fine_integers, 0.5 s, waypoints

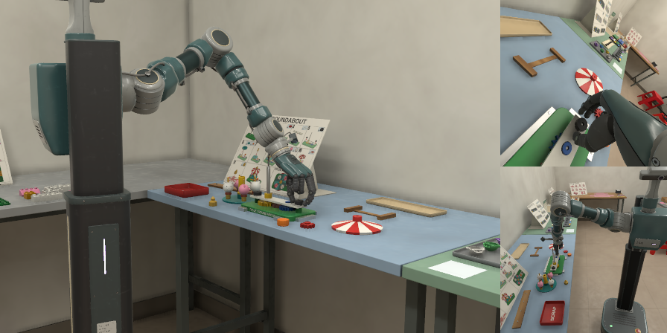R -28 -609 55, 1 -2 -100, -91 -40 0, 34, tips 15 22 125, 23 71 125, 6 72 125, -10 40 64, -21 39 58. Base. Camera -1556 307 424, 89 -44 -15, -44 -90 0
-2789,-60853,5535,26237,-17086,257,3412,1480,2202,12450,2337,7057,12504,596,7171,12537,-1013,4010,6426,-2142,3917,5751,0,0,0

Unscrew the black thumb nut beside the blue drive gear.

-2775,-60899,5549,12446,-28794,212,3285,1559,2218,12449,2333,7144,12501,596,7173,12541,-1013,4010,6626,-2143,3868,5964,-7,-6,-3
